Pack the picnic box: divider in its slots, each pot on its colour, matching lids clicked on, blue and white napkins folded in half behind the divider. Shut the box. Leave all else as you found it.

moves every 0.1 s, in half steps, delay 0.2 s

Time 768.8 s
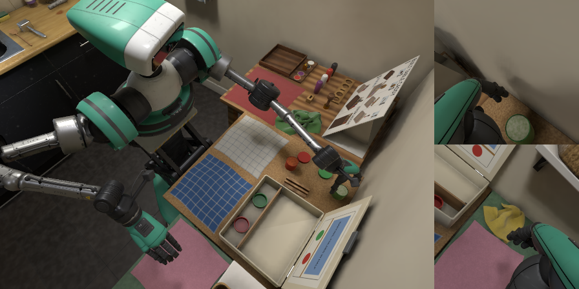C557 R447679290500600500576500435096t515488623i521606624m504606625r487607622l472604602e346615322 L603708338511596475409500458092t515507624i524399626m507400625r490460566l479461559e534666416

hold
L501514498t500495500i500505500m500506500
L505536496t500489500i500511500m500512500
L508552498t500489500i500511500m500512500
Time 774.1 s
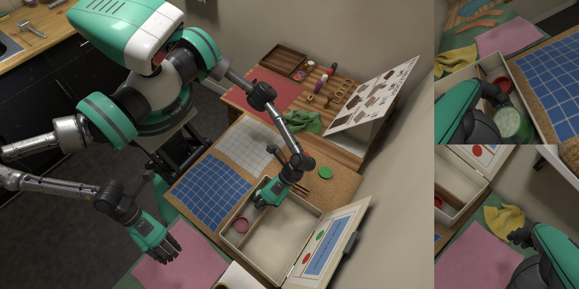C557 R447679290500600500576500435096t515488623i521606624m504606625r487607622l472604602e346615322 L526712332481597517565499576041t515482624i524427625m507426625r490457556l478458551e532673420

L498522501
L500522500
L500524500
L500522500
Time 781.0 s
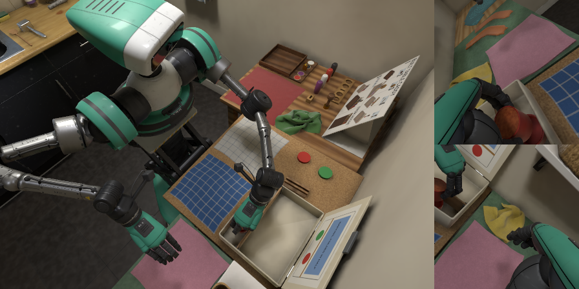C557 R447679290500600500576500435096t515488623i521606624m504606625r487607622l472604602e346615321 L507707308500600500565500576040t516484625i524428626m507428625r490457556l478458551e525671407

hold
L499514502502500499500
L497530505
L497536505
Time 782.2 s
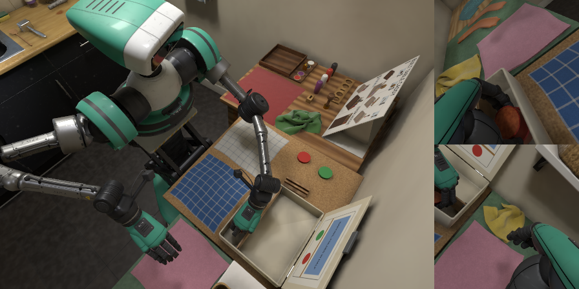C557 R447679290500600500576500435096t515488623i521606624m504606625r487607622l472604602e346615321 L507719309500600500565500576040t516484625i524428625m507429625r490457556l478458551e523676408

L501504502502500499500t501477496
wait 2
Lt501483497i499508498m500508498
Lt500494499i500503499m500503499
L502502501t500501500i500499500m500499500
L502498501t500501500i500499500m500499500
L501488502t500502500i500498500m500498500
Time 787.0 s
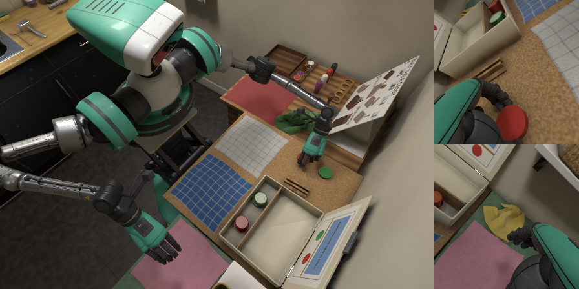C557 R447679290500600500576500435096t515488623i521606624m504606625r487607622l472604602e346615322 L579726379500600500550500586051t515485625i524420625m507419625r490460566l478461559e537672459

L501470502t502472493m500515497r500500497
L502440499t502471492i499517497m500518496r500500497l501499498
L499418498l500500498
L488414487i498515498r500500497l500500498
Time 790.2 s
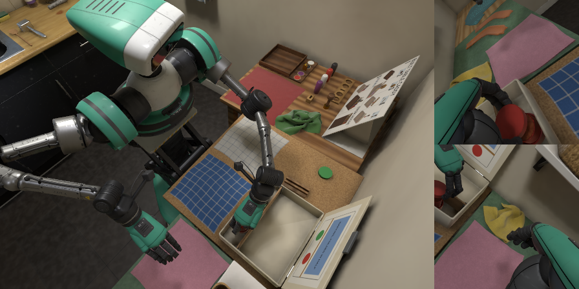C557 R447679290500600500576500435096t515488623i521606624m504606625r487607622l472604602e346615322 L507709309501600500564500576047t515482624i523421625m506420625r490457556l478459551e526673409

L501522502
L500516500
L500516500
L501516502
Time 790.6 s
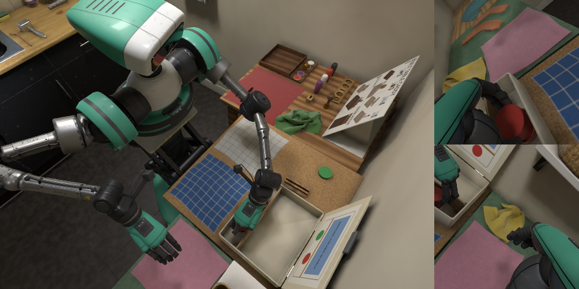C557 R447679290500600500576500435096t515488623i521606624m504606625r487607622l472604602e346615322 L508714310501600500564499576047t515482624i523421625m506420625r490457556l478459551e525675409

L500516500
L501520502
L501526502
L501524502
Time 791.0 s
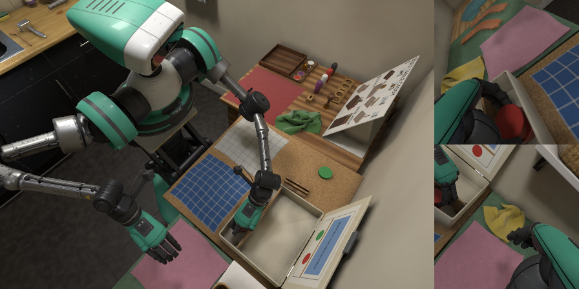C557 R447679290500600500576500435096t515488623i521606624m504606625r487607622l472604602e346615322 L507716310501600499564500577047t515483624i523421625m506421625r490457556l478459551e524675410

hold
hold
L502508501
L502492501
L502480501e510484497
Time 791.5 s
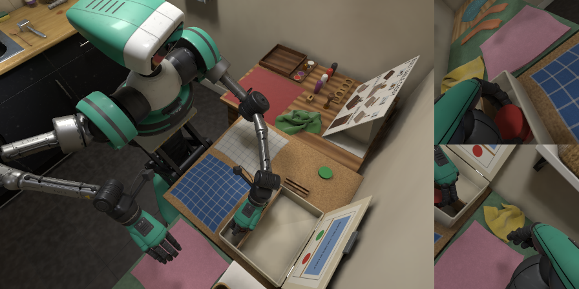C557 R447679290500600500576500435096t515488623i521606624m504606625r487607622l472604602e346615321 L507716310501600499564500577047t515483624i523421625m506421625r490457556l478459551e524676410

L501468502
L501474502
hold
hold
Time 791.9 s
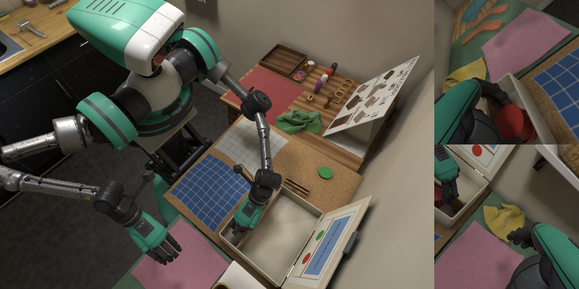C557 R447679290500600500576500435096t515488623i521606624m504606625r487607622l472604602e346615321 L507712310501600500564499576047t515483624i523421625m506421625r490457556l478459551e526673409

hold
L500508500
L501518502
L501524502
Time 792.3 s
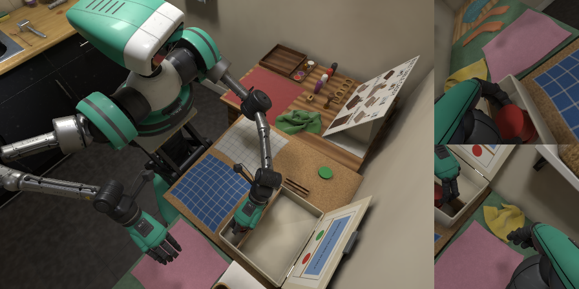C557 R447679290500600500576500435096t515488623i521606624m504606625r487607622l472604602e346615322 L507712310501600500564499577047t515483624i523421625m506421625r490457556l478459551e526673409

L501522502
L501514502
hold
hold
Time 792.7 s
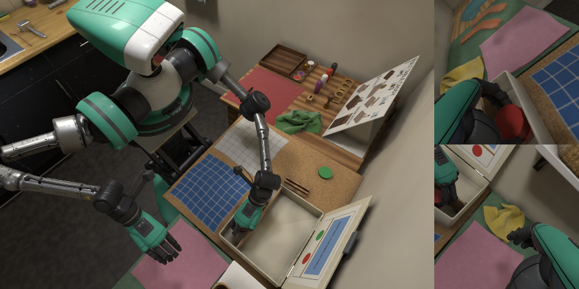C557 R447679290500600500576500435096t515488623i521606624m504606625r487607622l472604602e346615322 L507716310501600500564500576047t515483624i523421625m506421625r490457556l478459551e525675410

hold
Lt501485497i500508499m500509498
Lt500499500i500500501m500501500
L501502502t500501500i500499500m500499500
L501498502t500501500i499498500m500498500
L500490500t500501500i500498499m500498500
L502476501t500502500i500498500m500498500
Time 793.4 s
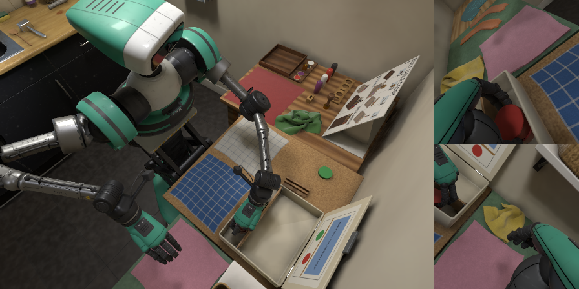C557 R447679290500600500576500435096t515488623i521606624m504606625r487607622l472604602e346615321 L507716310501600500564500576050t515485624i524419626m506419625r490457556l478459551e525675410

L512456507500498500500t500511500i500492500m500492500r500502504l500501502
L527444515500496500500t500515500i500487500m500487500l501502505
L550450527498492501500t500517500i500484500m500483500r500502507
L570466540499488502500t500516499i500487500m500483500l500501503
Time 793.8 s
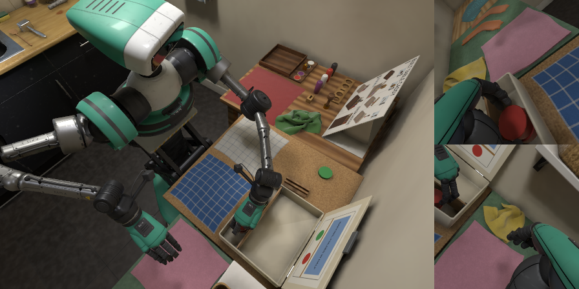C557 R447679290500600500576500435096t515488623i521606624m504606625r487607622l472604602e346615322 L509710311501600500564499577062t515490625i523414626m506414625r490458558l478459552e527672411

L587482550501486502500t500512499l500500502
L597494555502484501500i500497500m500496500r500500502l500500502
L600500557502484499500i500498500r500500502l501501502
L597502555500484500500r500500502l500500502
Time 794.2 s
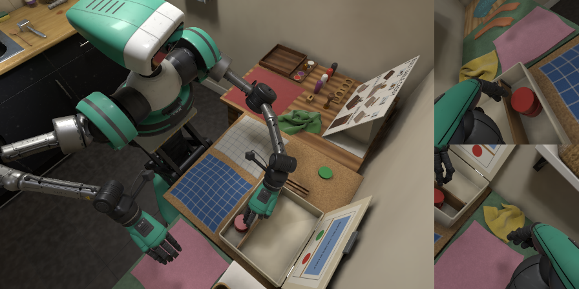C557 R447679290500600500576500435096t515488623i521606624m504606625r487607622l472604602e346615322 L524703319501600499557500582096t515510624i524398625m506395625r490459563l478461557e533671421

L597500555500484500500r500500502l500500502e523490552
L599500555500484500500e520486548
L600500557502484499500
L599500555500484500500
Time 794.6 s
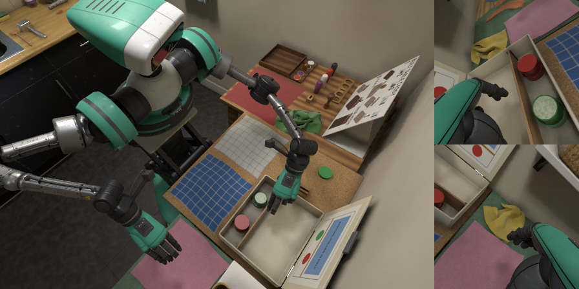C557 R447679290500600500576500435096t515488623i521606624m504606625r487607622l472604602e346615322 L545704331500600499547500588096t515511623i523398626m506396625r490459566l478461559e538670432

L597502555500482500500
L597500555500482500500
L598500557502484499500
L600500557502484499500
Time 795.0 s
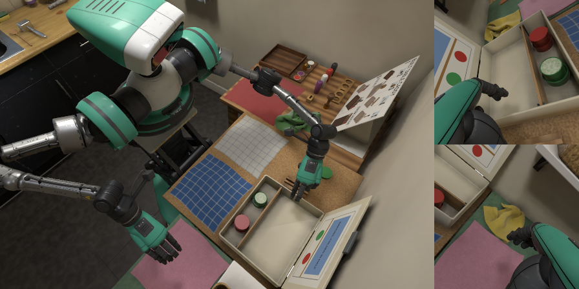C557 R447679290500600500576500435096t515488623i521606624m504606625r487607622l472604602e346615322 L565704342500600499536501593096t515511623i523398626m506396625r490459566l478461560e540668438

L597504553500484500500
L592512552500484500500
L582534547502486499500
L569548538501488498500
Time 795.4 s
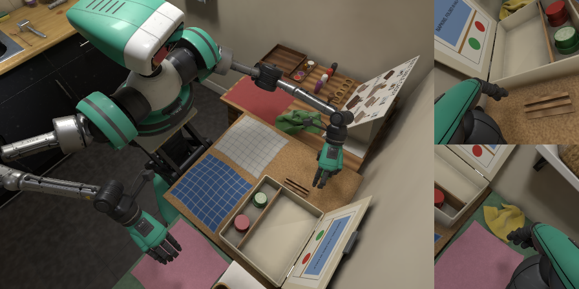C557 R447679290500600500576500435096t515488623i521606624m504606625r487607622l472604602e346615322 L585705354499600499525501597096t515511623i523398626m506396625r490459566l478461560e541665440

L540538524
hold
hold
hold
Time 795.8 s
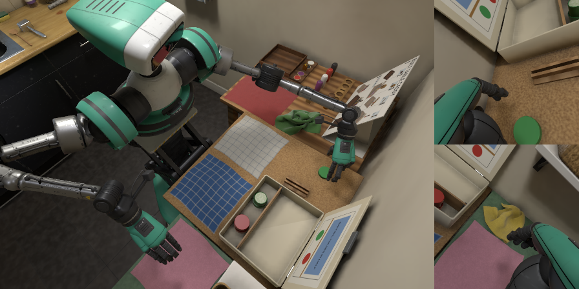C557 R448679290500600500576500435096t515488623i521606624m504606625r487607622l472604602e346615322 L597712360499600500518500598096t515511623i523398626m506396625r490459566l478461560e541664437

L500500500
L500506500t500498501i500501500m500503500
L502528499t500493501i500506500m500508500
L500550500t500489501i500509500m500512500
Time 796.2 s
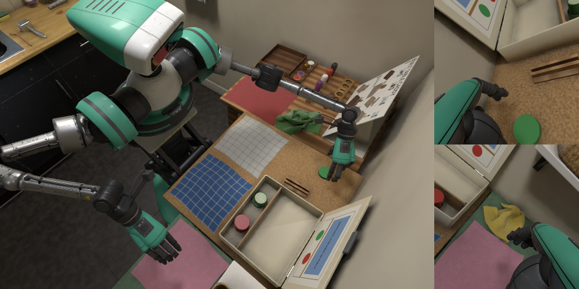C557 R447679290500600500576500435096t515488623i521606624m504606625r487607622l472604602e346615322 L597712361500600500518500598096t515511623i523398626m506396625r490459566l478461560e541665437

L500558500t500487501m500512500
L500552500t500491500i500507499m500512500
L501538502i500509499m500512500
L500526500t500498498i500510500m501512500
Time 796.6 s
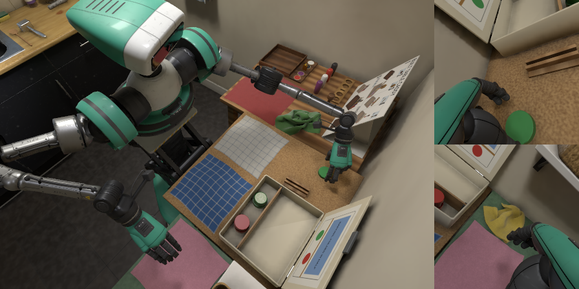C557 R447679290500600500576500435096t515488623i521606624m504606625r487607622l472604602e346615322 L597722360500600500518500598075t515498627i523408626m506409625r490459566l478461560e540667434

L500512500t500493499i500511500m501512500
L500504500t500489500i500512500m500512500
Lt500488500i500512500m500511500
Lt500493500i500507500m500502500
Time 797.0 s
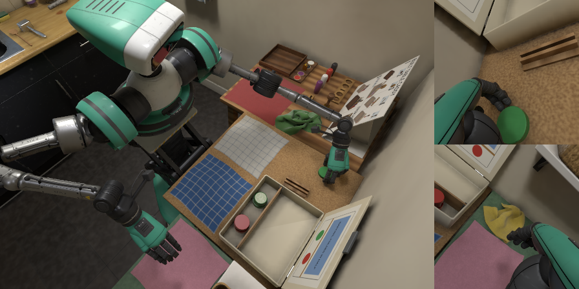C557 R447679290500600500576500435096t515488623i521606624m504606625r487607622l472604602e346615322 L597726360500600500518500598053t515491624i523421626m507423626r490459566l478461560e539668433

Lt501489499i500502499m500506498r500500499l501500499
L501504504t502477497i499507498m499511496r500500497l501500497
L501492504t503469494i499513497m499516495
L501474504r500500497
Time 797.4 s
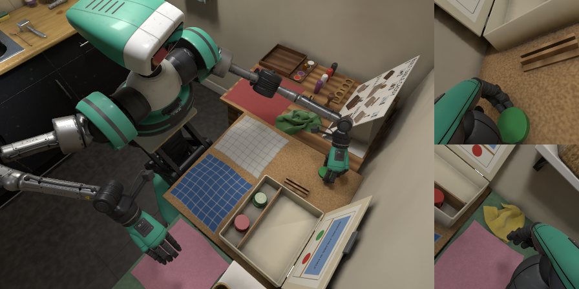C557 R447679290500600500576500435096t515488623i521606624m504606625r487607622l472604602e346615321 L597726360500600499518501598050t515489624i524424626m507424626r490459566l479461559e539668433

L501442502t502469494i498516497m500518495r500500497l501500497e512482521
L498420499e515474525
L483416492501502502500t502469493r500500497
L465428485501506502500t502468493r500500497l500500498
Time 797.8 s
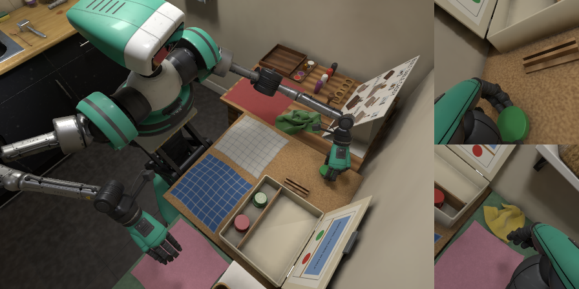C557 R448679290500600500576500436096t515488623i521606624m504606625r487607622l472604602e346615321 L597718361500600500518500598048t515488624i524425625m506425625r490460562l479461556e541665437

L438452474501514502500
L415474464500518500500
L398490457500522500500r500499498l500499498
L394494456499522502500
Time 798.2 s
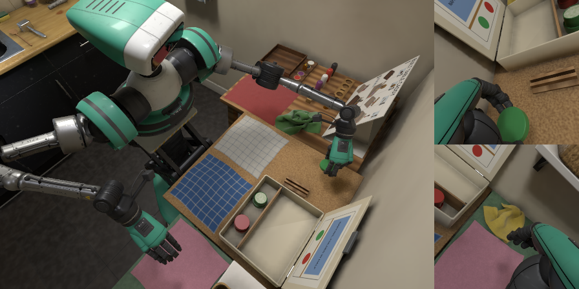C557 R447679290500600500576500435096t515488623i521606624m504606625r487607622l472604602e346615322 L588706357500600500524500597047t515488625i523426625m507425625r490460559l479461553e541665441

L392498456499524502500
L391498455501524502500r499499499l500499499e493512490
L391496455501524502500
L391494455501522502500
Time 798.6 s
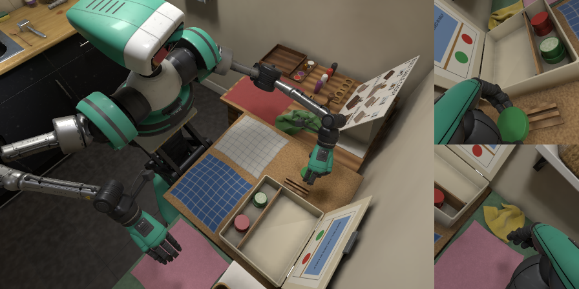C557 R447679290500600500576500435096t515488623i521606624m504606625r487607622l472604602e346615321 L566705348500600500540500592047t515488625i523426625m507425625r491459557l479460551e540669441

L392496456501522502500t501468493r500499499l500499500
L391496455498524501500
L391498455498524501500
L398496459500522500500
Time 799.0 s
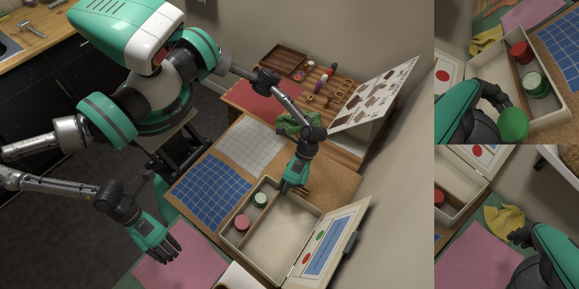C557 R447679290500600500576500435096t515488623i521606624m504606625r487607622l472604602e346615321 L544704338500600501554499584047t515488625i523426625m507425625r490458556l478459551e538672435

L436496475501514502500
L476498490
L498500501
hold
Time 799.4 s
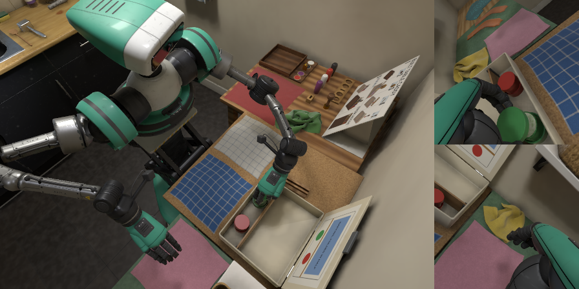C557 R447679290500600500576500435096t515488623i521606624m504606625r487607622l472604602e346615321 L527703331500600501564500576047t515488625i523426625m507425625r490458556l478458551e535673429

L500502500
L498516501499500498500
L496532501
L495538504499500496500
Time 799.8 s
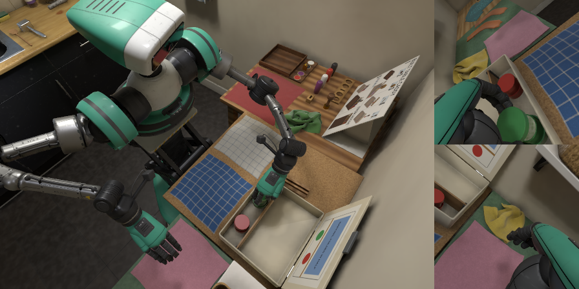C557 R447679290500600500576500435096t515488623i521606624m504606625r487607622l472604602e346615322 L527704331500600500564500576047t515488625i523426625m507425625r490458556l478458551e535674429

L497534503e498506509
L499524502
L500518500
L498516501
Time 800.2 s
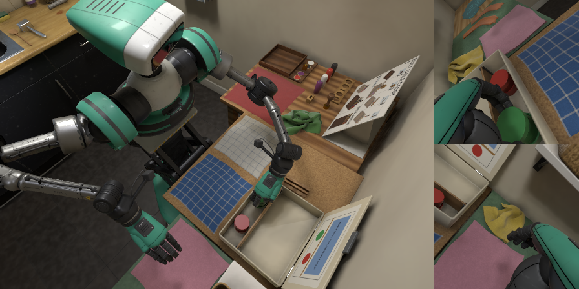C557 R447679290500600500576500435096t515488623i521606624m504606625r487607622l472604602e346615322 L526712332502600500565499576047t515488624i523426625m507425625r490458556l478458551e534675430

L498514501
L501514502
L501520502502500499500
L502526501
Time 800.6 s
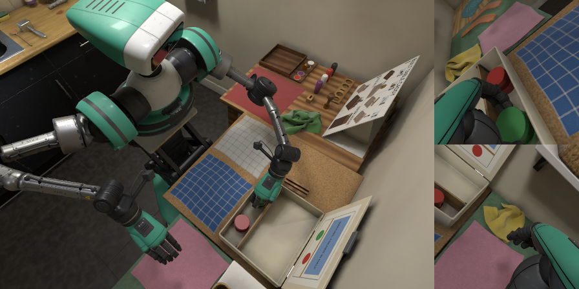C557 R447679290500600500576500435096t515488623i521606624m504606625r487607622l472604602e346615321 L526714332501600499565500576047t515488624i523426625m506425625r490458556l478458551e534676431

L502530501
L503528503
hold
hold
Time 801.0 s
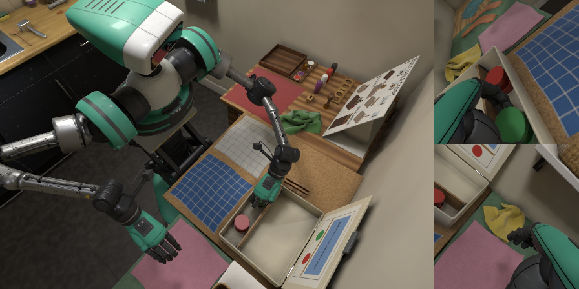C557 R447679290500600500576500435096t515488623i521606624m504606625r487607622l472604602e346615321 L526716332501600499565500576047t514488624i523427625m507426625r490458556l478458551e533677431

hold
L501516502
L502520501
hold
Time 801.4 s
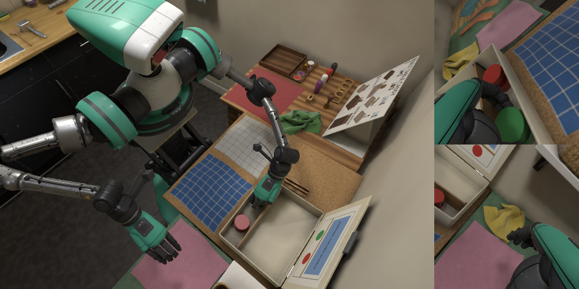C557 R447679290500600500576500435096t515488623i521606624m504606625r487607622l472604602e346615321 L526716332502600500564499576047t514488624i523427625m507426625r490458556l478458551e533677431

hold
hold
L502504501
L502490501
L502478499
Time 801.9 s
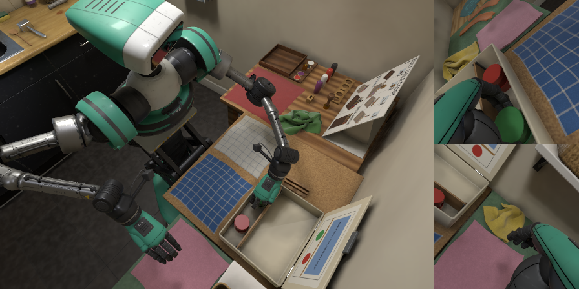C557 R447679290500600500576500435096t515488623i521606624m504606625r487607622l472604602e346615321 L526716332502600500565499576047t514488624i523426625m507426625r490458556l478458551e533677430

L500468500
L501474502
hold
hold
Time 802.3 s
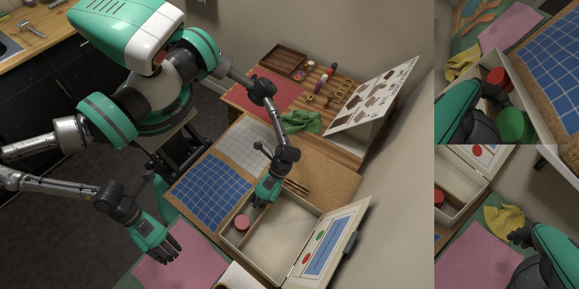C557 R447679290500600500576500435096t515488623i521606624m504606625r487607622l472604602e346615322 L526712332502600500564499576047t514488624i523426625m507425625r490458556l478458551e534676430

hold
L498510501
L498520501
L501526502
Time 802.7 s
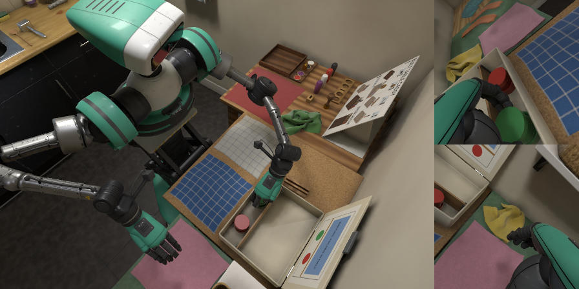C557 R447679290500600500576500435096t515488623i521606624m504606625r487607622l472604602e346615322 L526712332502600500565499576047t514488624i523426625m507425625r490458556l478458551e534676430

L500522500
L500514500
hold
hold
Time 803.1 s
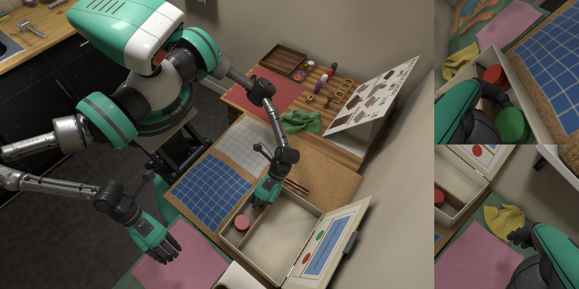C557 R447679290500600500576500435096t515488623i521606624m504606625r487607622l472604602e346615321 L526716332502600500564499576047t514488624i523426625m507426625r490458556l478458551e533677430

hold
L501504502t502476496i499511498m499513497
L501502502t501492499i500504499m500504499
L501500502t500501500i500499500m500499500
Lt500501500
Lt500501500i500498500m500498500
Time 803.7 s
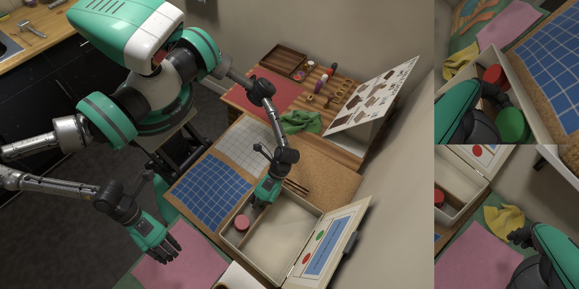C557 R447679290500600500576500435096t515488623i521606624m504606625r487607622l472604602e346615321 L526716332502600500565499576049t515489624i524426625m506425625r490458556l478458551e533677430

Lt500502500i500498500m500498500
Lt500505500i500493500m500493500r500501501l500501501
Li500491500m500491500r500503503
Lt500501500m500493500r500502506l501502505
R500498500 L500496500m500497500l501501504
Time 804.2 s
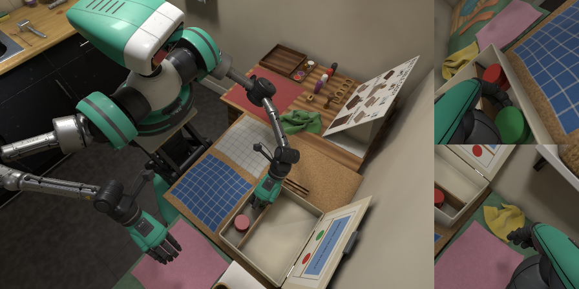C557 R447679290500600500576500435096t515488623i521606624m504606625r487607622l472604602e346615321 L526716332502600500564499576063t514494624i524417625m506416625r490460558l478459552e533677431

R500488500e501488502 L500486500t501498500e496494499
R498472501e499470502 L500470500499500498500r500500502l501501503e486484496
R499456502e496456501 L498454499r500500502e478472496
R499446502499500498500e496452499 L498444501t500499500r500500502l500501503e477464494
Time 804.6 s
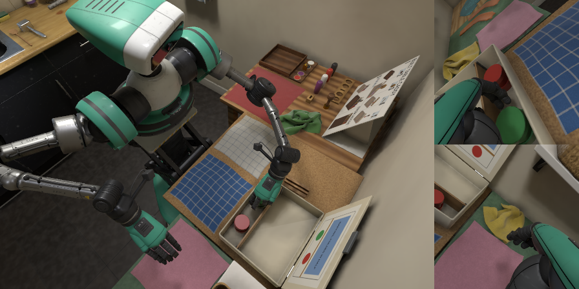C557 R447675290500600500576500435096t515488623i521606624m504606625r487607622l472604602e346612322 L526712332502600500565499576063t515493624i524415625m506415625r490460563l479461557e532676430

R499448502e497456497 L498448501r500500502e480462495
R500454500e497460497 L500456500r500500502e482460495
R502458499e498462494 L502460499l500500501e482462497
R502462499e500464494 L500462500e482462497
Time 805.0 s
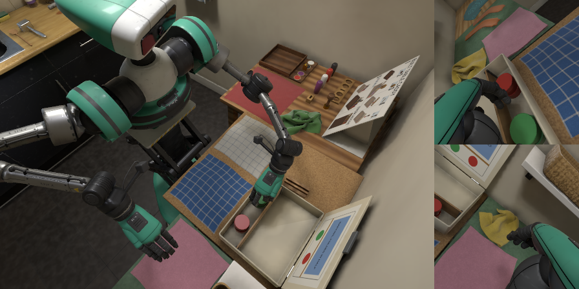C557 R447666290501600500576499435096t515488623i521606624m504606625r487607622l472604602e345603322 L526702332503600500564498576062t515492624i524415625m506415625r490460565l478461559e528668429

R500462500e500462494 L500462500e482462497
R500464500e500462494 L498466501e480464495
R500476500501500502500e504466491 L500476500e480470495
L500494500e484488496
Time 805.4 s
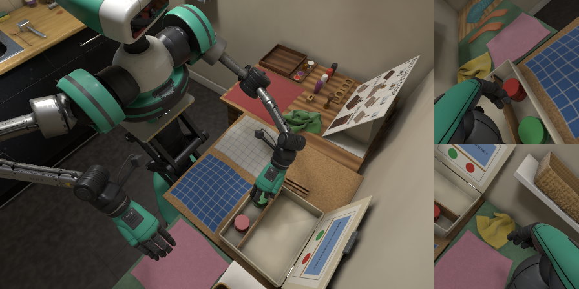C557 R447658290501600500576499435096t515488623i521606624m504606625r487607622l472604602e345595320 L526694332502600500565498576062t515492624i524415625m506415625r490460566l478461559e525660428

hold
hold
hold
hold
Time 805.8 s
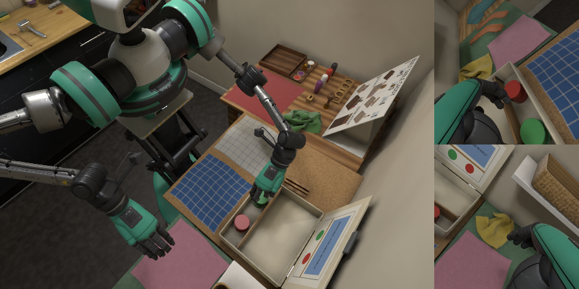C557 R447657290500600500576500435096t515488623i521606624m504606625r487607622l472604602e346593319 L526694332502600500564498576062t515492624i524415625m506415625r490460566l478461559e522659428

hold
Rr500497501 L501498502
Ri501500500m501500500r500476499l501488505
Ri502500500m502500500r501442481l505457504 L500498500501500502500
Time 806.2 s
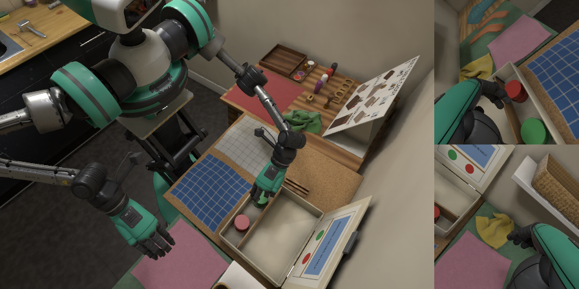C557 R447657290500600500576500435096t515488623i521606624m504606625r487606622l472604602e346593319 L526694332503600500564498576062t515492624i524415625m506415625r490460566l478461559e523659428

Rr502439455l507437481
Ri502500500r503460449l506449455 L500498500
Rl502476457
Rr501499488l500498476
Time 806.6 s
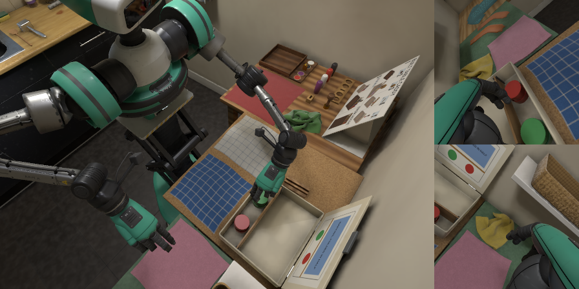C557 R447657290500600500576500435096t515488623i523606624m506606625r489541583l478541587e346593319 L526694332502600500564499576062t515492624i524415625m506415625r490460566l478461559e523659428

Rr500500498l501500494
R506508505t500503501i500493501m500496500r500500496l501500496 L497502503500494500500t500503500i500496500m500496500
R520540519t500505501m500495500 L485510515500480500500t500509500i500491500m500491500
R535570536500498500500m500495500 L474518526500468500500t500513500i500489500m500488500
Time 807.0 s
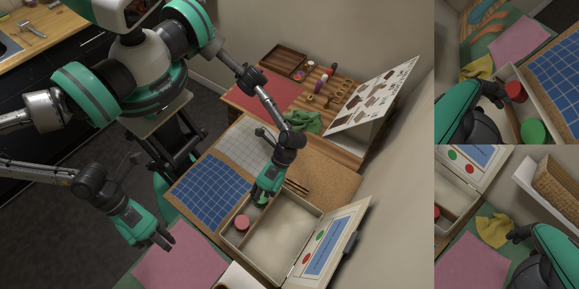C557 R448657290500600500576500435096t515488623i524604625m506606625r490540570l479538562e346593319 L526694332502600500563499577063t515492624i524414625m506414625r490460566l478461559e522659428

R544582544t500505501m500495500 L469520530500462500500t500510500i500491500
R542582544t500505501i500498500m500498500 L469520530500460500500m500495500
R539584547499498498500t500501500i500499500 L469522530498460501500
R533584551t500501500i500501500m500499500 L469522530498462501500
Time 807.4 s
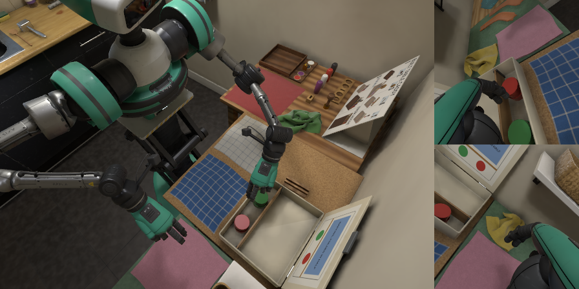C557 R456673298500600501577501436089t515495625i524598625m506599625r490540566l479539560e353608309 L520698337502600501542499591087t515505624i524402625m507402625r490460566l478461559e520665439

R524582555i500501500 L469520530500462500500
R517580560 L469520530500460500500
R511578566498498501500 L469522530500460500500
R505576567 L467522530501462502500
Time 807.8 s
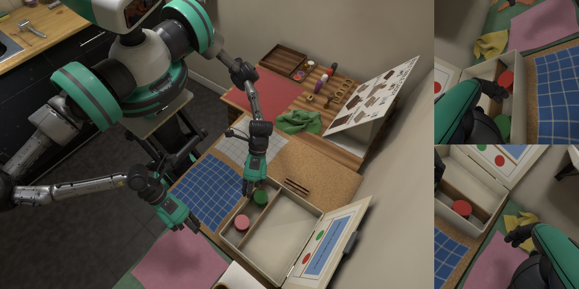C557 R461691309500600501577500437088t515495625i524598625m506599625r490540566l479539560e359627305 L514702344501600500514500599088t515505624i524402625m507402626r490460566l478461559e516671450

R501574568499498498500 L469520530500462500500
R503576568 L469520530500460500500
R511578566 L469522530500460500500
R514570554e526570524 L469522528500460500500
